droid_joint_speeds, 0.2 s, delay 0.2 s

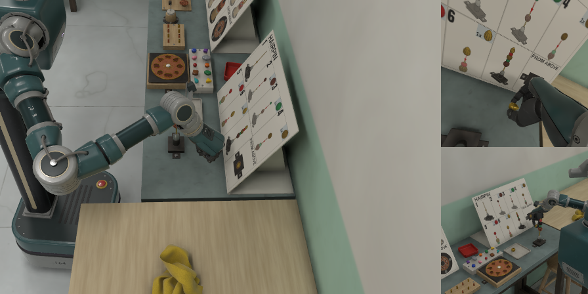R joints 54 57 -53 105 -124 75 -131, 569 -227 51, -11 13 -99, 99 -10 -12, 5, tips 15 33 124, 15 61 126, 7 44 66, -10 42 59, -22 41 53. Torso joints 660. Base. Camera 560 -1099 1069, 4 66 -75, 100 4 8

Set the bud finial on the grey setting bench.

[0.28, -0.37, -0.33, -0.17, -0.46, 0.70, 0.14, 1.00, 0.000, -0.007, 0.005, -0.002, 0.010, 0.000, 0.000, 0.007, -0.009, 0.000, 0.000, 0.000, 0.000, 0.000, 0.000, 0.000, 0.000, 0.000, 0.00]
